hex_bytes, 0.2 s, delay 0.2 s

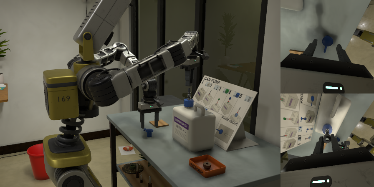R 230 320 1396, 0 100 0, -56 0 -83, 24. L 43 550 1447, -1 100 0, -93 0 -37, 64. Base. Camera 612, 0 26 97, 100 1 0

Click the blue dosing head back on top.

7FF80089F800800800DEF80B80C89C8008008006AF800800800
